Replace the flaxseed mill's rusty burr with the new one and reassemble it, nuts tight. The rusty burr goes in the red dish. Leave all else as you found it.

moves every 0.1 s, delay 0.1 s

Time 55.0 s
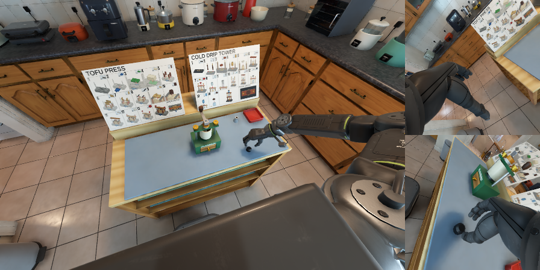C554 R563652344500600500402500519036t512515605i520563605m505564606r491534555l482534549e612562293 L362570261500600500529500404081t513510603i518411604m503411605r489410602l476412586e393533169 E483554

R499423500499490500500
R496422500499490500500l501499500
R488425501499489500500
R477428503499488500500
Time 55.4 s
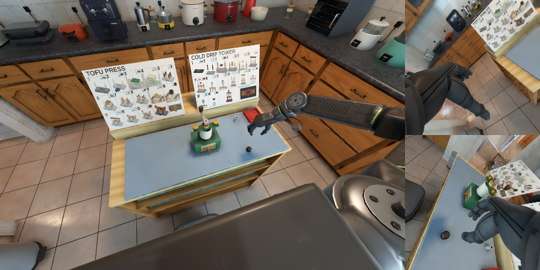C554 R562626344500600500400500508036t512515605i520563605m505564606r491534555l482533550e617555285 L362570261500600500529500404081t513510603i518411604m503411605r489410602l476412586e393533169 E483554

R462438506499487500500
R447450508499487500500
R436465510499488500500
R428479511500489500500e466495549
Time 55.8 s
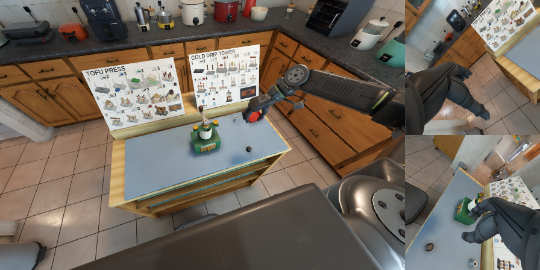C554 R549606347501600500400501493036t512515605i520563605m505564606r491534555l482533550e615552289 L362570261500600500529500404081t513510603i518411604m503411605r489410602l476412586e393533169 E483554

R425489512500490500500e459495551
R424495511500490501500e454495550
R424500511500490501500
R425504510501489501500
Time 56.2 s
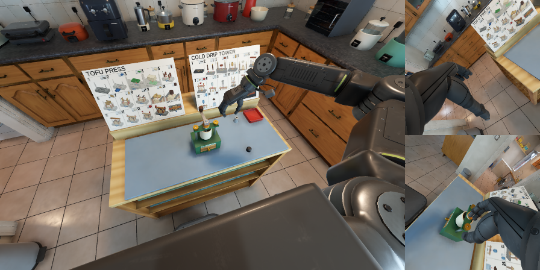C554 R525602351501600499402501481036t512515605i520563605m505564606r491534555l482533550e602551306 L362570261500600500529500404081t513510603i518411604m503411605r489410602l476412586e393533169 E483554

R437512509501490501500
R457521506501492501500
R478524502
R492517500
